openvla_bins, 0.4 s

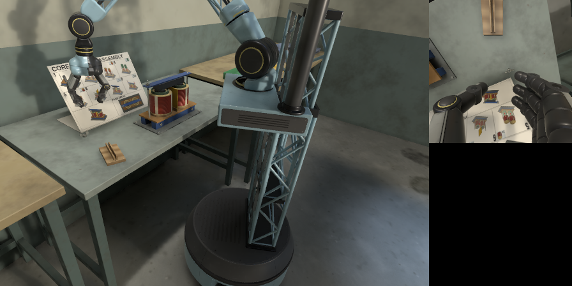R -511 -182 1049, -13 86 50, -85 16 -50, 52, tips 0 -39 176, 30 37 178, 0 37 178, -30 37 179. Base. Camera 1394, 8 -85 -53

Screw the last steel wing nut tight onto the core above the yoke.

96 187 150 133 76 97 88 128 128 128 128 128 128 128 128 128 128 128 128 128 128 128
